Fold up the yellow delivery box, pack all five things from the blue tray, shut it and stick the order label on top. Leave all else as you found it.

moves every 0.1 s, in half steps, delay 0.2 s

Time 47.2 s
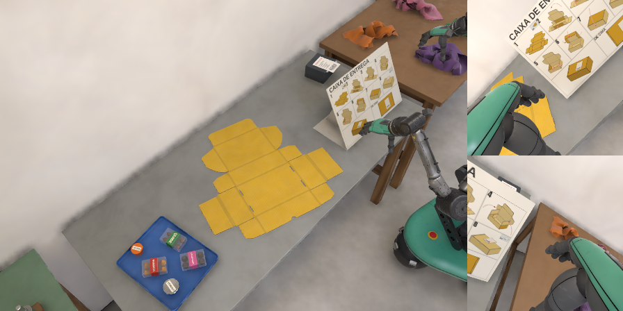C552 R688777597500600500447500584096t515488623i521606624m504606625r487607622l472604602e778763598 L615796492501600500553499415096t515512623i521394624m504394625r487393622l472396602e666805427

hold
B500501500
B500503500
B499507500
B499510499
B499514499
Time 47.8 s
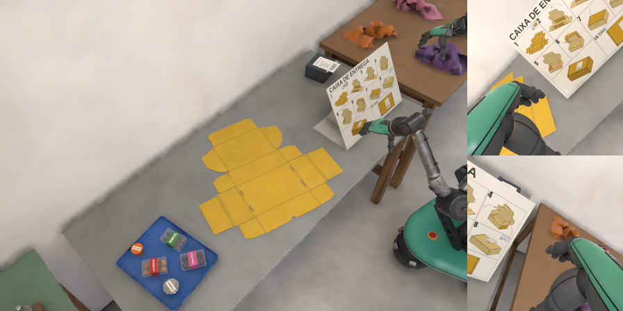C552 R688777597500600500447500584096t515488623i521606624m504606625r487607622l472604602e778763597 L615795492501600500553499415096t515512623i521394624m504394625r487393622l472396602e666805427

B499517499
B499520499
B498523499
B498526499
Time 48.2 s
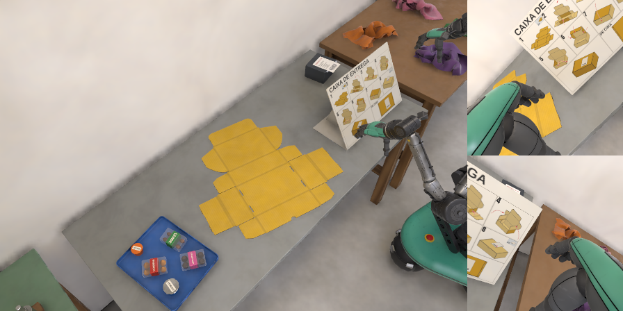C552 R683777593500600500447500585096t515488623i521606624m504606625r487607622l472604602e773763594 L609796488501600500553499415096t515512623i521394624m504394625r487393622l472396602e661805424

L499500498 B498529498
B498532498
B497535498
B497537498
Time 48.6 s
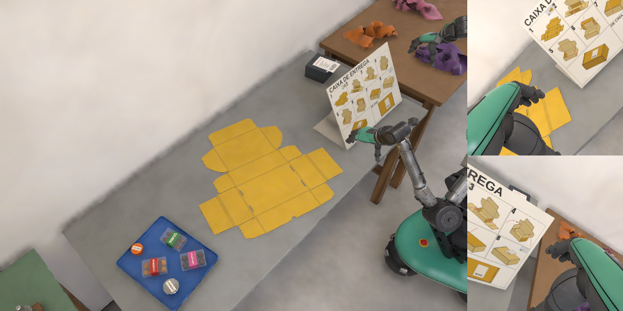C552 R674777586500600500447500585096t515488623i521606624m504606625r487607622l472604602e765763587 L600796482501600500552499415096t515512623i521394624m504394625r487393622l472396602e652805418

B497539498
B497542498
B496545498
B496547497
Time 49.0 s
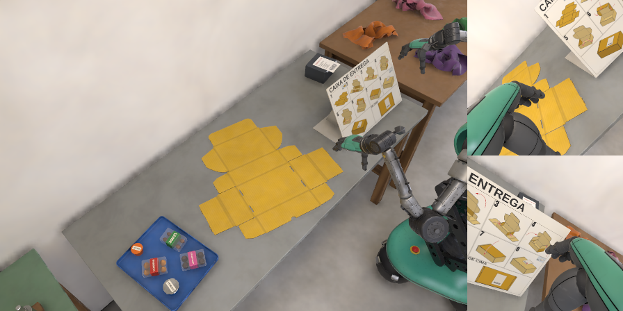C552 R661777577500600500448500585096t515488623i521606624m504606625r487607622l472604602e752763578 L586796473501600500552499415096t515512623i521394624m504394625r487393622l472396602e638805409

B497548497
B497550497
B496552498
B496554497
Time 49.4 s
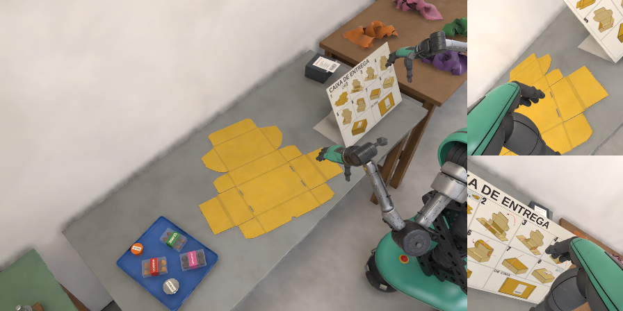C552 R645777565500600500448500586096t515488623i521606624m504606625r487607622l472604602e737763566 L569796462501600500551500414096t515512623i521394624m504394625r487393622l472396602e621805398

B496555497
R499498498 B496555497
B495556497
B496557497
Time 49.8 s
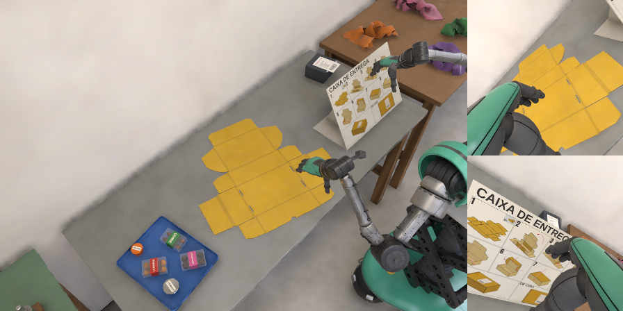C552 R629777554500600500449500586096t515488623i521606624m504606625r487607622l472604602e718763552 L552796451501600500551499414096t515512623i521394624m504394625r487393622l472396602e602805385

B496558497
B496558497
B495558497
B495558497
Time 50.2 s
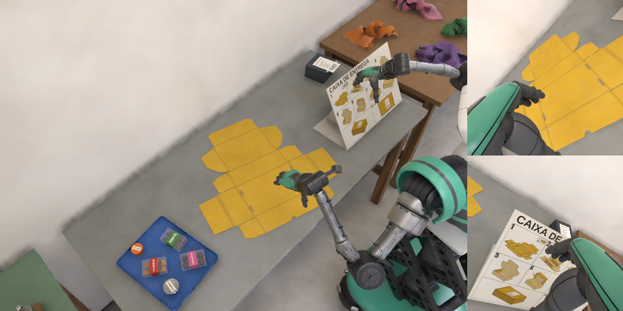C552 R609777540500600500450500586096t515488623i521606624m504606625r487607622l472604602e699763537 L532796438501600500550499413096t515512623i521394624m504394625r487393622l472396602e581805372

B496558497
B496557497
B496556497
B496556497
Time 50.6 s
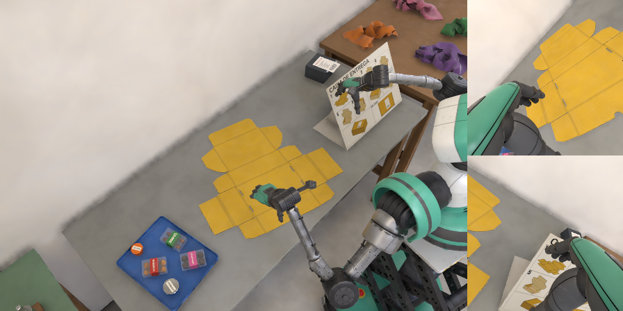C552 R587777525500600500451500587096t515488623i521606624m504606625r487607622l472604602e679763523 L508796424501600500549500413096t515512623i521394624m504394625r487393622l472396602e559805358

B496555497
B496553497
B496551497
B496550498
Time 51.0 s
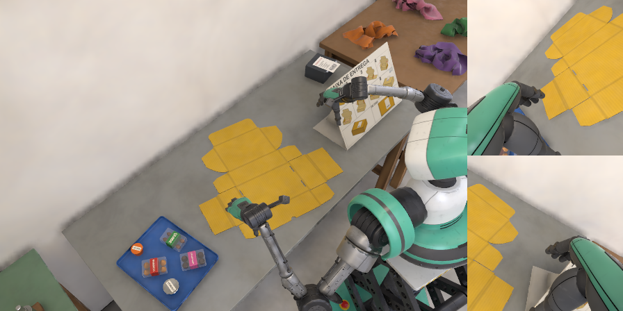C552 R567777512500600500451500587096t515488623i521606624m504606625r487607622l472604602e659763509 L488796412501600500548499412096t515512623i521394624m504394625r487393622l472396602e538805345

B496549498
B496547497
B497544497
B497542498
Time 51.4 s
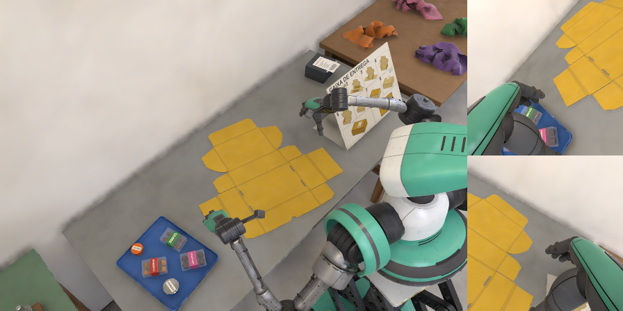C552 R550777500500600500452500588096t515488623i521606624m504606625r487607622l472604602e641763497 L470796401501600500547499412096t515512623i521394624m504394625r487393622l472396602e519805334

B497540498
B497537498
B498535498
B498532498
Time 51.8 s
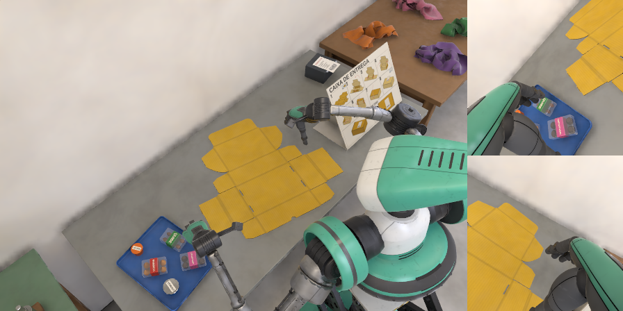C552 R537777492500600500453500588096t515488623i521606624m504606625r487607622l472604602e626763486 L456796393501600500547499412096t515512623i521394624m504394625r487393622l472396602e503805324

B498529499
B498526499
B498523499
B498520499
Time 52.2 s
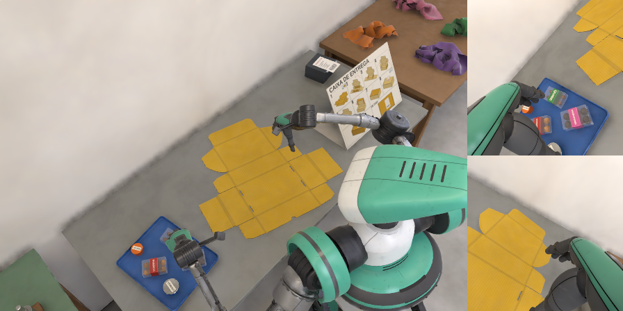C552 R524777484500600500453500588096t515488623i521606624m504606625r487607622l472604602e615763479 L443796385501600500546499411096t515512623i521394624m504394625r487393622l472396602e490805317

B499517499
B499513499
B499510499
B499507500
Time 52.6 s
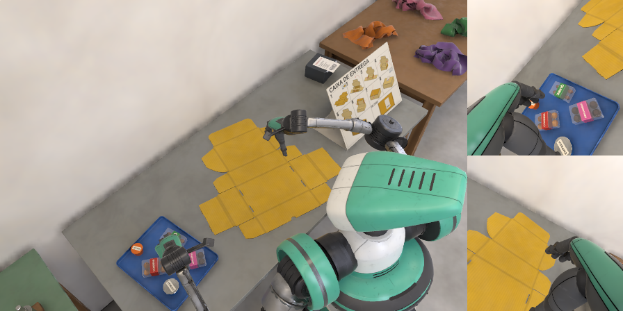C552 R518777480500600500453500589096t515488623i521606624m504606625r487607622l472604602e607763474 L436796382501600500546500411096t515512623i521394624m504394625r487393622l472396602e482805313

hold
hold
hold
hold
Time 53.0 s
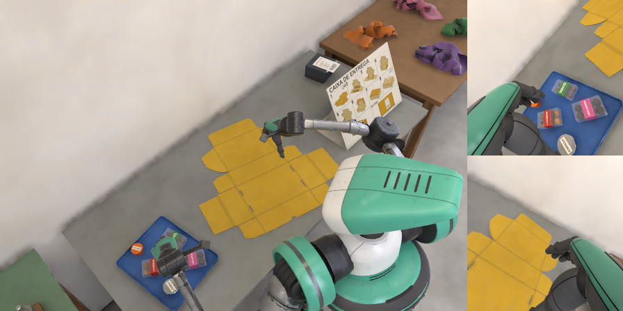C552 R515777478500600500454500589096t515488623i521606624m504606625r487607622l472604602e605763472 L434796380501600500546499411096t515512623i521394624m504394625r487393622l472396602e480805311

hold
hold
E497502
E479511
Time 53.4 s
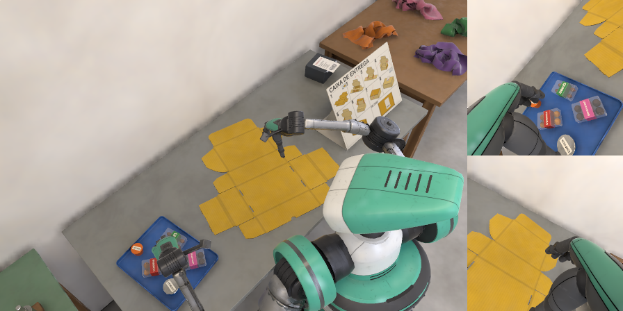C552 R516777479500600500454500589096t515488623i521606624m504606625r487607622l472604602e605763472 L434796380501600500546499411096t515512623i521394624m504394625r487393622l472396602e480805311

E451524
E425537
E418540
E434533
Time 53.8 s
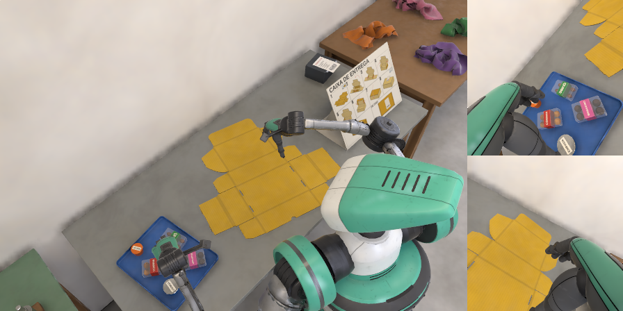C552 R516777479500600500454500589096t515488623i521606624m504606625r487607622l472604602e605763472 L434796380501600500546499411096t515512623i521394624m504394625r487393622l472396602e480805311

hold
hold
hold
hold
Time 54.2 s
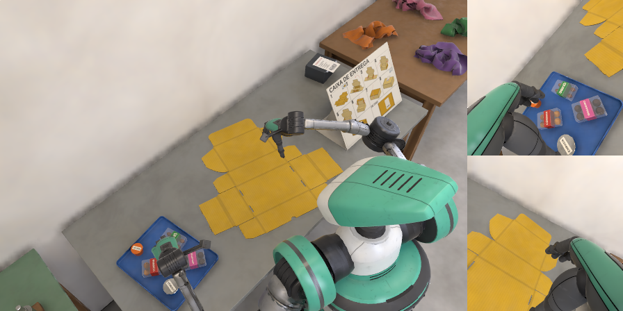C552 R516777479500600500454500589096t515488623i521606624m504606625r487607622l472604602e605763472 L434796380501600500546499411096t515512623i521394624m504394625r487393622l472396602e480805311

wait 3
Lm500501500
Li498500500m500515500r500508501l500501501
Li496500500m500547485r500538496l502520507
Li495500500m501555465r502563471l505552499
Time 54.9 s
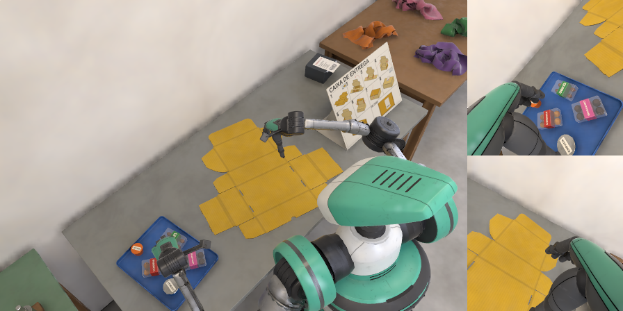C552 R516777479500600500454500589096t515488623i521606624m504606625r487607622l472604602e605763472 L434796380501600500546499411096t515512623i521394624m504395625r487393622l472396602e480805311

Lm502543453r502555450l507563471
Li498500500m502519463r502528451l505543452
Lr501505472l502514460
Ll501500484
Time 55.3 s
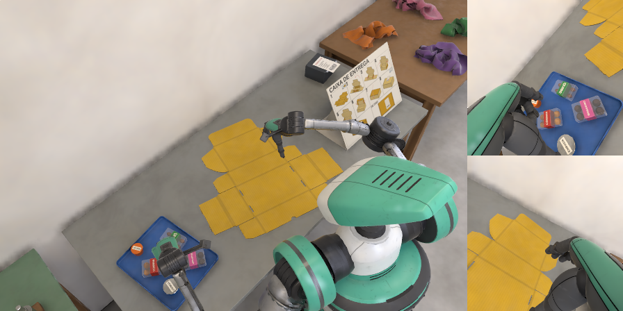C552 R516777479500600500454500589096t515488623i521606624m504606625r487607622l472604602e605763472 L434796380501600500546499411074t515512623i516395624m505451593r489455596l477447601e480805311

Lr500499497l501500498
Rm500499500 Lr500500498l501500498
Ri498500500m500485500r500492501l500499501 Ll500499497
Ri496500500m500453485r500462496l502480507
Ri495500500m501445465r502437471l505448498
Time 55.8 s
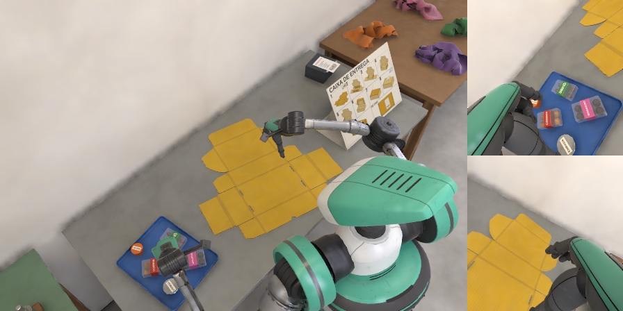C552 R516777479500600500454500589096t515488623i521606624m504606625r487607622l472604602e605763472 L434796380501600500546499411071t515512623i516395624m506457574r490459567l479462562e480805311

Rm502457453r502446450l507437471
Ri498500500m502481463r502472451l505457452
Rr501495472l502486460
Rl500500482
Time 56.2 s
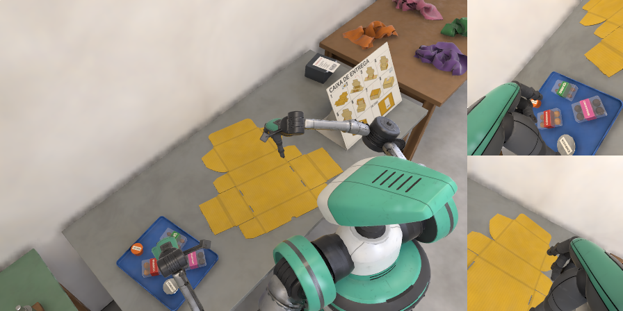C552 R516777479500600500454500589077t515488623i517605624m505554602r488554607l475567607e605763472 L434796380501600500546499411071t515512623i516395624m506457574r490460566l479461560e480805311

Rr500501497
Rr500500498l501500498
R497502497499498502500
R494506492495494503500
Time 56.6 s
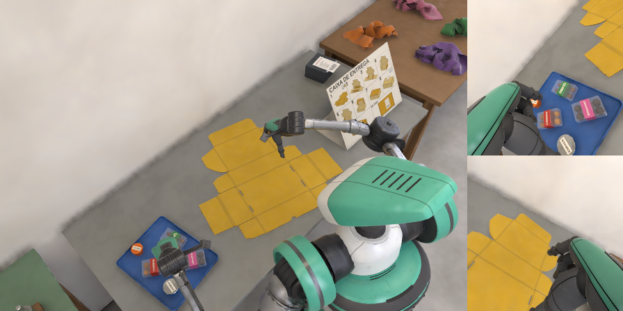C552 R516777479500600500454500589072t515488623i516605624m506543574r490541567l478538561e605763472 L434796380501600500546499411071t515512623i516395624m506457574r490460566l479461560e480805311

R489510488490490505500e504502501
R484512481488488505500e507502501
R481514476484484507500e507506501
R476516469480480512500e509510502
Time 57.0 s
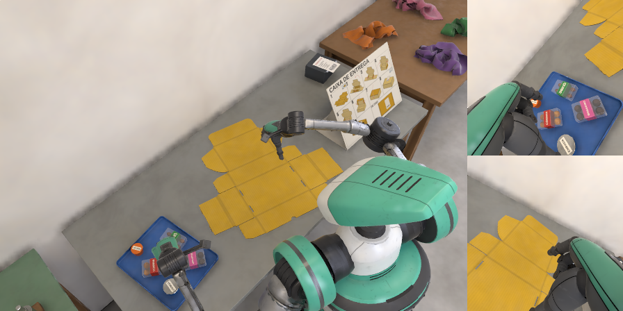C552 R514779476498600495449503586072t515488623i516605624m506543574r490540566l479539560e606763472 L434796380501600500546499411071t515512623i516395624m506457574r490460566l479461560e480805311

R473518464476478516500e512512502
R471514457470476519500e514512502
R469508450468476522500e514512502
R467502446464478527500e514516502
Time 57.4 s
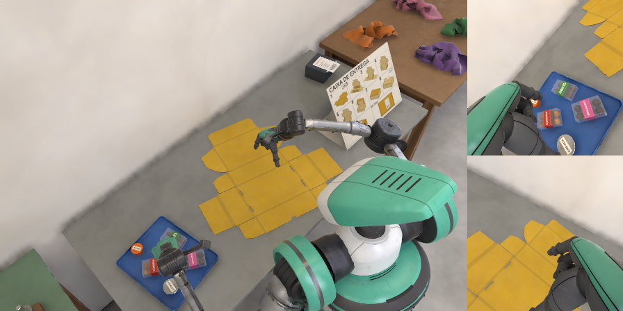C552 R508783469491597478436511576072t515488623i516605624m506543574r490540566l479539560e607765472 L434796380501600500546499411071t515512623i516395624m506457574r490460566l479461560e480805311

R467492443458478530500e517518501
R467480446455480535500e520518501
R471466451452486541500e523520501
R473452461448492545500e524522499
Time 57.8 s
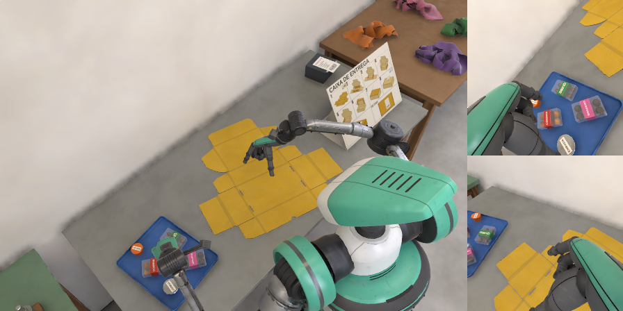C552 R500782455479583449421516559072t515488623i516605624m506543574r490540566l479539560e610768473 L434796380501600500546499411071t515512623i516395624m506457574r490460566l479461560e480805311

R474438475444496547500e523522498
R477428496443504549500e525522498
R482422521440514549500e525522498
R487422549437524549500e527524496
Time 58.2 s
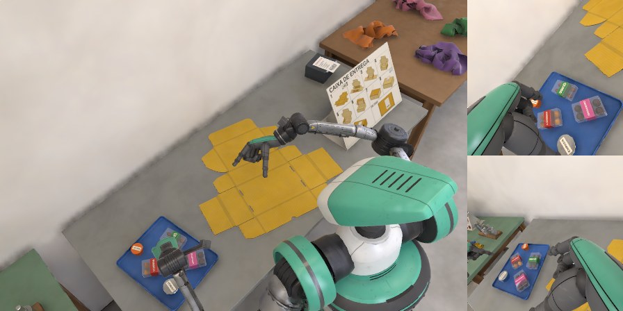C552 R493769447460547422414509550072t515488623i516605624m506543574r490540566l479539560e615772473 L434796380501600500546499411071t515512623i516395624m506457574r490460566l479461560e480805311

R493426576434532546500e525524495
R499432594430538543500e521524494
R502438599421540540500e511526493
R503446595409538536500e498530493
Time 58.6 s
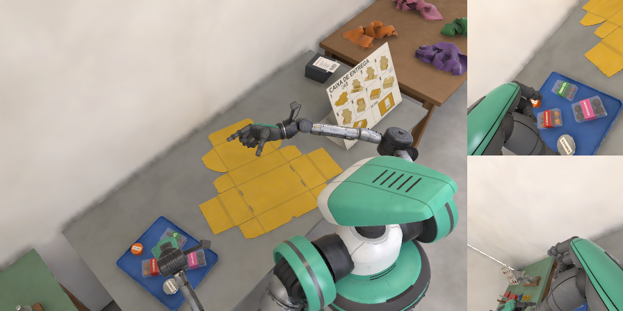C552 R490750459437491423422506562072t515488623i516605624m506543574r490540566l479539560e620776472 L434796380501600500546499411071t515512623i516395624m506457574r490460566l479461560e480805311

R501460588393534530500e485532490
R504476579378526530500e475532489
R505508578367520526500e469532487
R507544572361516521500e469534487
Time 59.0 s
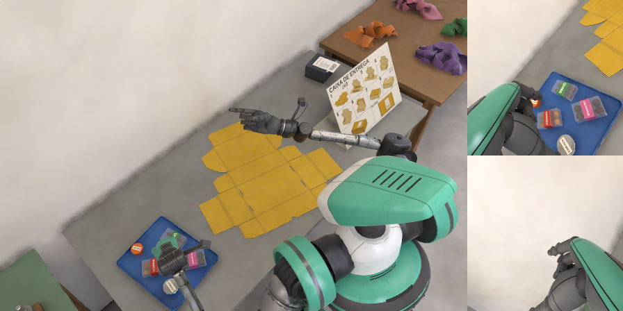C552 R490737481431434470435538566072t515488623i516605624m506543574r490540566l479539560e620782471 L434796380501600500546499411071t515512623i516395624m506457574r490460566l479461560e480805311

R509572557361514516500e470530485
R510600535363514510500e473526485
R510612503367514505500e473524485
R511620472374514498500e475522484
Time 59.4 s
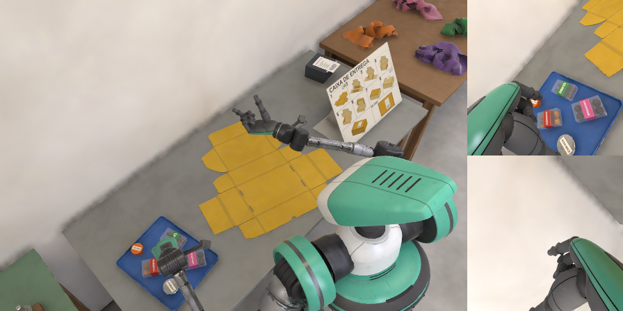C552 R492746497441432543433571521072t515488623i516606624m506543574r490540566l479539560e614789468 L434796380501600500546499411071t515512623i516395624m506457574r490460566l479461560e480805311

R515620445383512490500e477522483
R524610429391510483500e483518486
R534602429398512481500e492516491
R547590448405518482500e505510497
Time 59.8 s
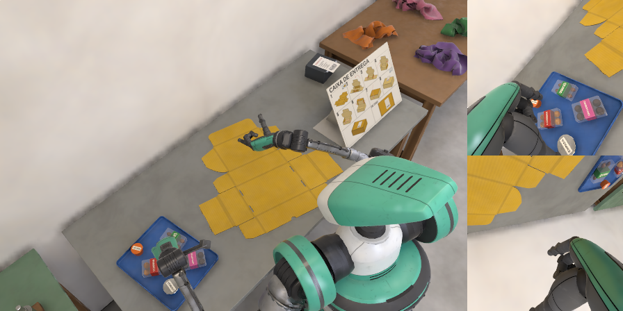C552 R495778492448508585434560454072t515488623i516606624m506543574r490540566l479539560e609794464 L434796380501600500546499411071t515512623i516395624m506457574r490460566l479461560e480805311

R559578480411528485500e524504502
R569570517415538488500e543496508
R575558548421548494500e558488512
R576546565430554499500e562486513
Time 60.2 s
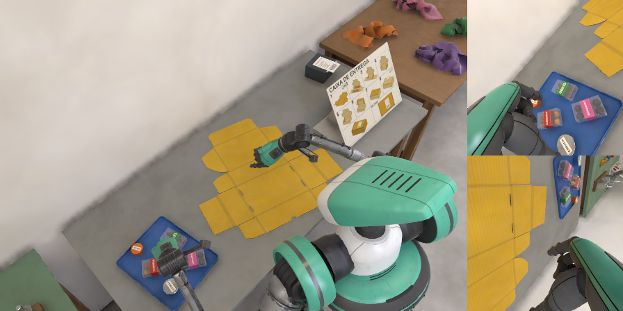C552 R505797482462563568432531434072t515488623i516606624m506543574r490540566l479539560e611797463 L434796380501600500546499411071t515512623i516395624m506457574r490460566l479461560e480805311

R573532565439554501500e562484511
R567522560446550502500e557484507
R560510553455546504500e550482503
R553504545461540506500e544486501
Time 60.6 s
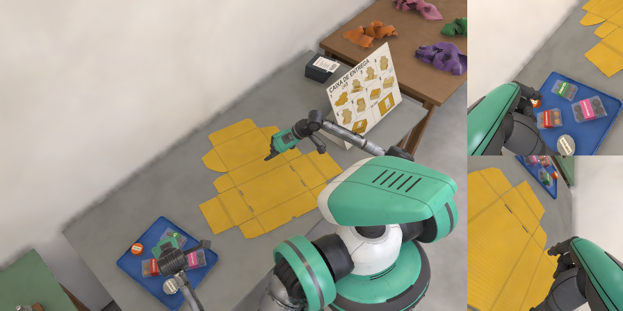C552 R522809493484592535410501456072t515488623i516606624m506543574r490540566l479539560e624794465 L434796380501600500546499411071t515512623i516395624m506457574r490460566l479461560e480805311

R546502539466534506500e537488500
R537502531473528504500e528490501
R526498522482520503500e520492501
R517498514489512501500
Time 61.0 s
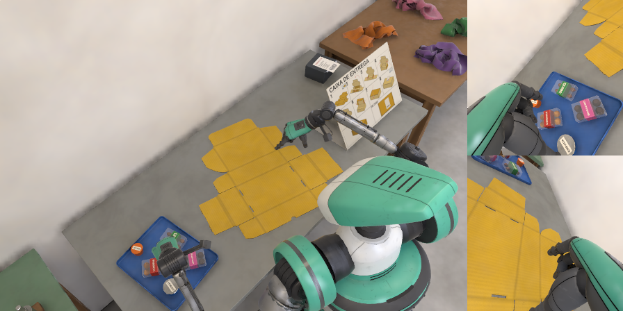C552 R534811502487599508402488487072t515488623i516606624m506543574r490540566l479539560e633791466 L434796380501600500546499411071t515512623i516395624m506457574r490460566l479461560e480805311

R508498506494506500500
hold
hold
R505502507t500502501i500498501 L515510550503518500500t500498501i500502501
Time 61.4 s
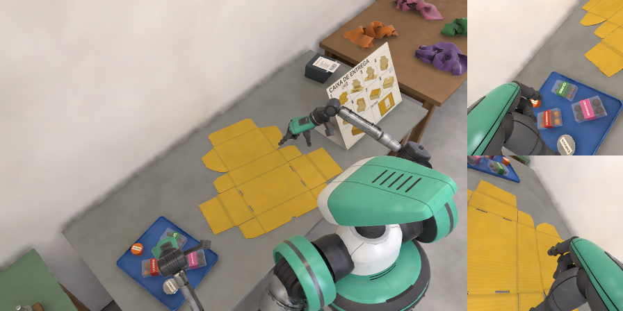C552 R538810505486599500401486499072t515488623i516606624m506543574r490540566l479539560e636790466 L434796380501600500546499411071t515512623i516395624m506457574r490460566l479461560e480805311

R509504511500498500500t500504501i500496501 L531520600504536501500t500496501i500504501
R511506515t500516504i500484504m500500498r500500498l500501498 L535524616504542501500t500484504i500516504m500500498r500500498l500500498
R510508516500498500500t500504501i500497501m500501500r501500500l500501500 L535524619506542500500t500496501i500503501m500499500r501500500l500500499
R511506515t500504500i500495500r500500501 L537522618507542498500t500496500i500505500r500500501
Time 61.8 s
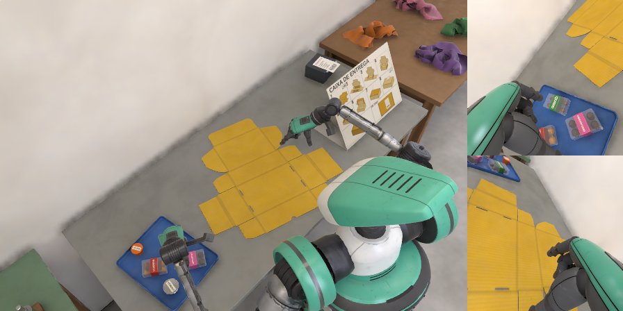C552 R539811507486599500401486498068t515490624i516602625m506543574r490540566l479539560e637790466 L438799394501600501530501405067t515510624i516398625m506457574r490460566l479461560e477803313

R510504513500498500500t500501499m500500501r500500501l500500501 L537522618508542499500t500499499m500500501r500500501l500500501
R510504513t500505500i500494500 L535522616507542501500t500495500i500506500
R510506513500498500500t500511501i500490501m500500498r500500498l500500498 L535524614507540501500t500489501i500509501m500500498r500500498l501500499e452458559
R510506513t499501499i499498499m500499500r500501500l500499500 L533522607508538499500t499499500i499502500m499500500r500499500l501500500e468488578
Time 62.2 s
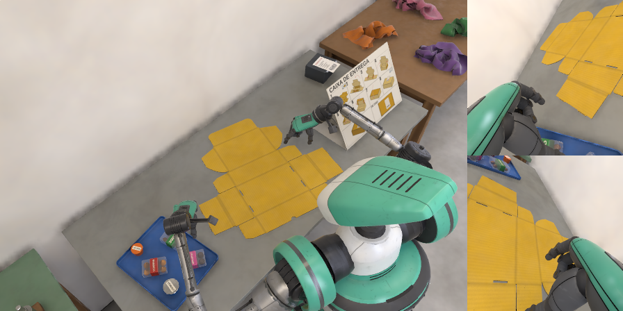C552 R541812510486599499401486497056t515498625i516594626m506544574r490540566l479540560e637790466 L446804420503600504499504400056t515502625i516406626m506456574r490460566l478461559e466795321

R510506513500498500500t500502498i500499498m500500501r500500501 L530520604508536499500t500498498i500501498m500500501r500500501e485520598
R508504512t500503493i499496489m500500501r500500501 L530520607508536499500t500497493i500505489m500500501r500500501
R510506513500498500500t500508490i500495492 L533522615508540499500t500492488i500508487
R508510515t500508488i500496492 L533526615507540501500t501488487i500509490
